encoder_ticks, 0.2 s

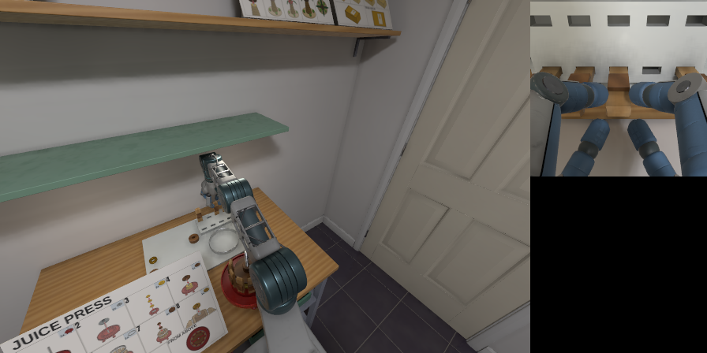R joints 20 -17 63 37 -1 71 -47, 794 -86 119, 15 0 -99, 71 70 11, 34, tips 0 -27 157, 27 0 158, 0 26 158, -26 0 158. Torso joints 590. Base. Camera 14 114 781, 69 -46 -55, -55 -83 0
2274,1857,2760,2471,2039,2860,1516,34,0,-27,157,27,0,158,0,26,158,-26,0,158,590,0,0,2048

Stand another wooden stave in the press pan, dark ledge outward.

2278,1851,2765,2482,2040,2843,1517,25,0,-23,158,21,0,158,0,20,158,-20,0,158,590,0,0,2048
